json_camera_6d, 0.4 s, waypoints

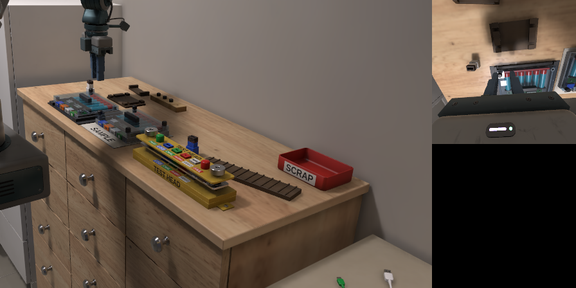R -355 -206 1435, -7 93 37, 62 33 -71, 26. Base. Camera 1336, 7 -93 -36
{"arm": {"position": [-0.355, -0.206, 1.435], "rotation": [0.781, -0.178, 0.598, 0.620, 0.326, -0.714], "gripper": 0.026}, "base": [0.000, 0.000, 0.000]}

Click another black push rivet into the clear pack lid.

{"arm": {"position": [-0.201, -0.194, 1.441], "rotation": [0.818, -0.152, 0.555, 0.571, 0.335, -0.750], "gripper": 0.026}, "base": [0.000, 0.000, 0.000]}
